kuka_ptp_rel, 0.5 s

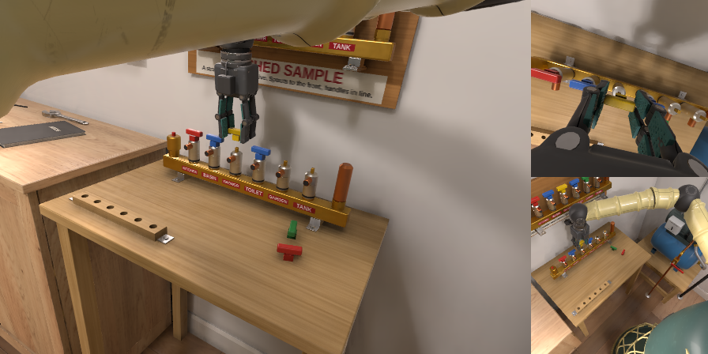R joints 103 13 78 89 97 78 -121, 763 156 926, 12 3 -99, 28 -96 1, 45. Torso joints 560. Camera 283 -379 1131, 68 61 -40, 70 -71 9

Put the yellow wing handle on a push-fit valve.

PTP_REL {A1 -1.04, A2 -0.21, A3 -0.96, A4 0.03, A5 -1.01, A6 -1.16, A7 1.21}
GRIP(35.8)
